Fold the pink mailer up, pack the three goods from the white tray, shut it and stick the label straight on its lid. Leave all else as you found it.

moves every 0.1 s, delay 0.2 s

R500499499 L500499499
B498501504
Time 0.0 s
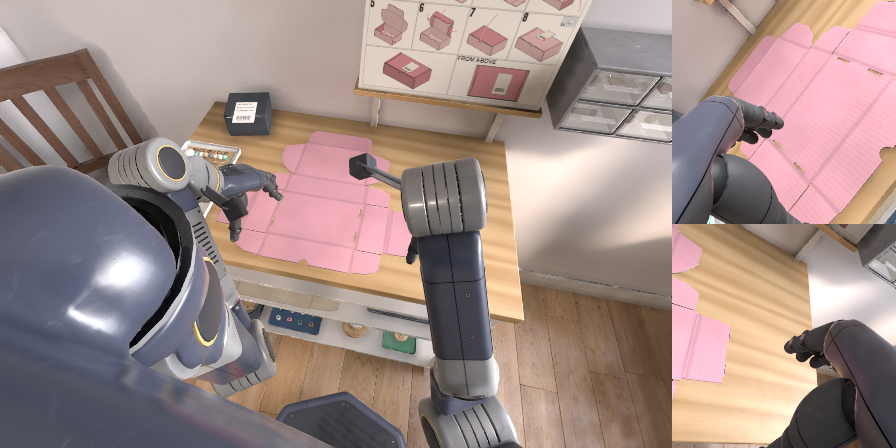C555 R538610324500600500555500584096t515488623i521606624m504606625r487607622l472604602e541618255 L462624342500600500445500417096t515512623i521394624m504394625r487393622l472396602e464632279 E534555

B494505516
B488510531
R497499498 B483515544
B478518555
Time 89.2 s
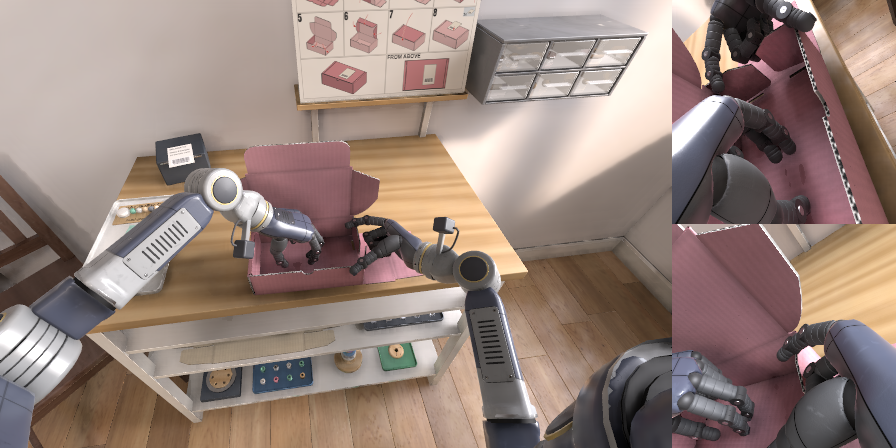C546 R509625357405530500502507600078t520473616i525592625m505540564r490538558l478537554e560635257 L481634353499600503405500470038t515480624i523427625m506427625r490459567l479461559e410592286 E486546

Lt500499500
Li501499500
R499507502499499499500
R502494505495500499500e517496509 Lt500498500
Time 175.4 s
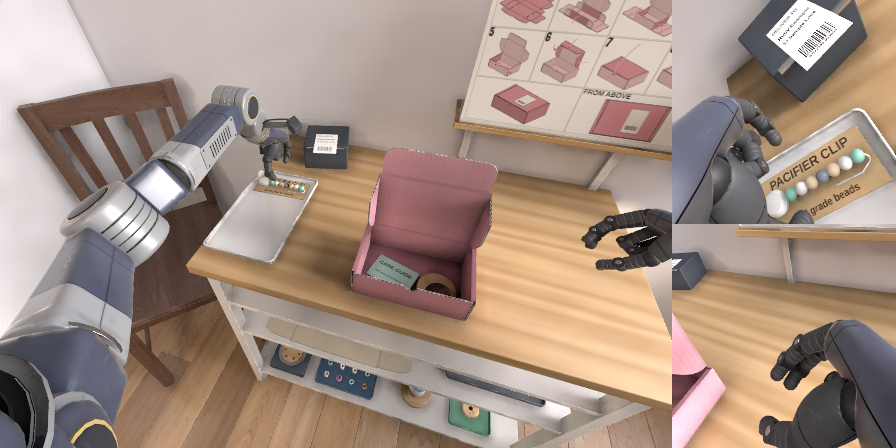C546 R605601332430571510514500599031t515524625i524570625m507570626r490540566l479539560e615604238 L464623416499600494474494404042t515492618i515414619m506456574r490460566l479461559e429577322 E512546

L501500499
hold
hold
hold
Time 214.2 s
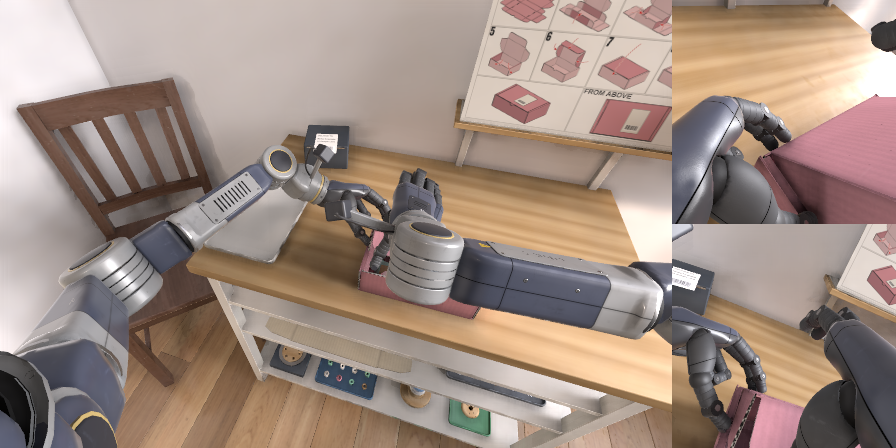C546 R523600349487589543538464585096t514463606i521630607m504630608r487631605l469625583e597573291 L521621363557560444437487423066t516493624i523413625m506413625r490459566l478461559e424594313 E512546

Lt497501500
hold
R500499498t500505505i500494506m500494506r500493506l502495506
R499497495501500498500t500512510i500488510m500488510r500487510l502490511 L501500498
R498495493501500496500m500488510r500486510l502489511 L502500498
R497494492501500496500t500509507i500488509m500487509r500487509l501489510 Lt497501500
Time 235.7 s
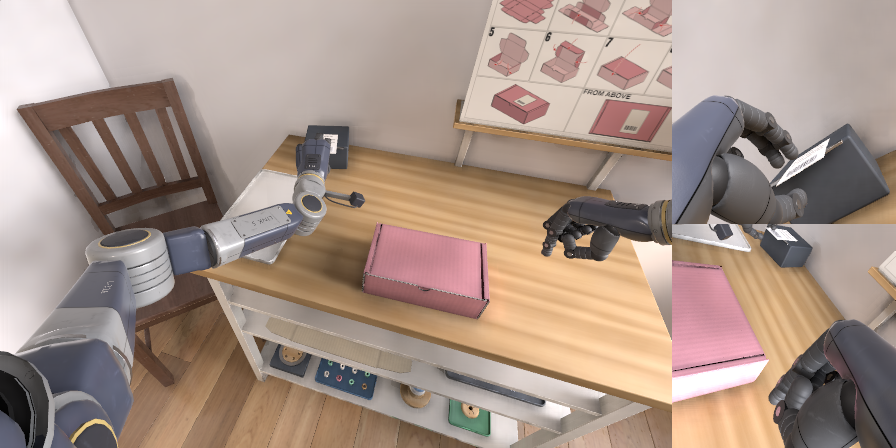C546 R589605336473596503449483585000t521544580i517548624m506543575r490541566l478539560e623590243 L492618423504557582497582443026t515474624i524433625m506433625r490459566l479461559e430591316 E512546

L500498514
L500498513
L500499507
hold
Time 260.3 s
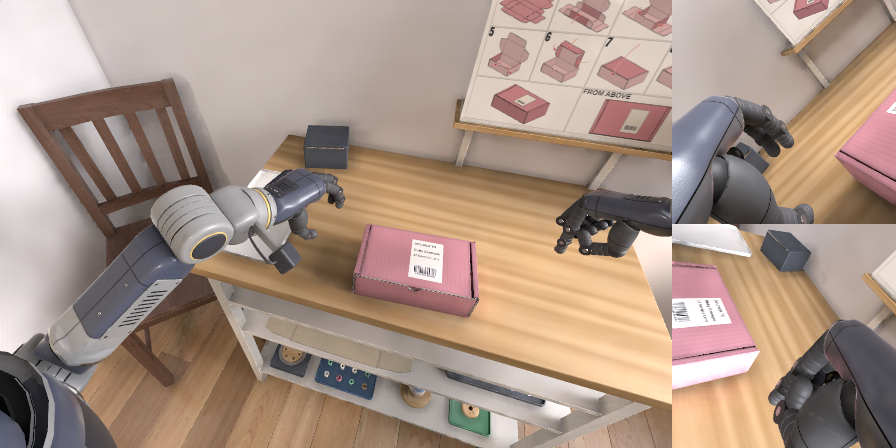C546 R591600334473596503449483584000t521544580i517548625m506543575r490541566l478539560e624588242 L495598348530588536444547432052t515487624i524420625m506420625r490460566l479461559e406610285 E512546

hold
hold
hold
hold
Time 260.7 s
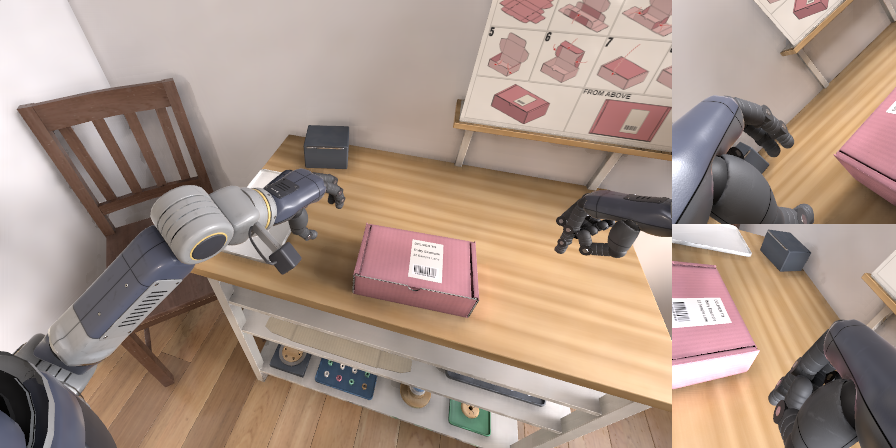C546 R591600334473596503449483584000t521544580i517548625m506543575r490541566l478539560e624588242 L495598348530588536444547432052t515487624i524420625m506420625r490460566l479461559e406610285 E512546

hold
hold
hold
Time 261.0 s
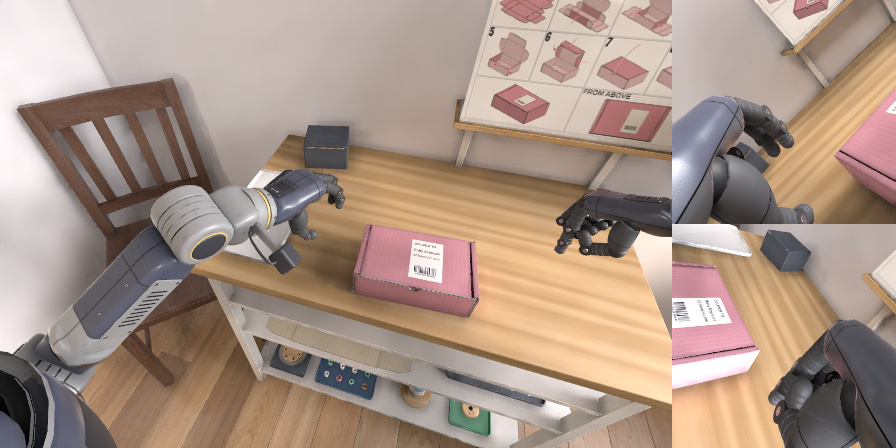C546 R591600334473596503449483584000t521544580i517548625m506543575r490541566l478539560e624588242 L495598348530588536444547432052t515487624i524420625m506420625r490460566l479461559e406610285 E512546

hold
hold
hold
hold
hold
hold
hold
hold
hold
L499499499
done
